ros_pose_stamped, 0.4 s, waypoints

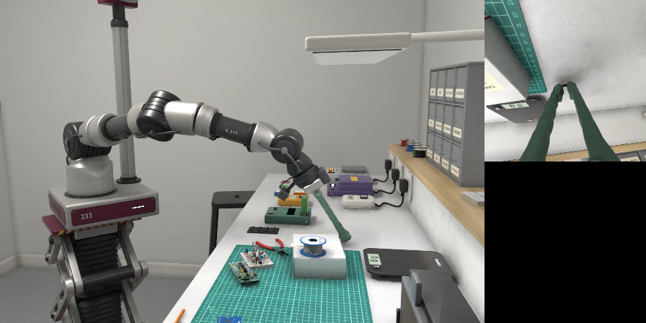R 759 417 30, 31 42 -85, -81 59 0, 8. Camera 1483 -358 390, -82 54 -17, 56 83 -2
pose: {position: {x: 0.7591, y: 0.4169, z: 0.0296}, orientation: {x: -0.439, y: 0.856, z: 0.123, w: 0.244}}
gripper: {position: 0.0081}

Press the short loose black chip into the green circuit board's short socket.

pose: {position: {x: 0.7499, y: 0.4103, z: 0.0368}, orientation: {x: -0.420, y: 0.867, z: 0.117, w: 0.241}}
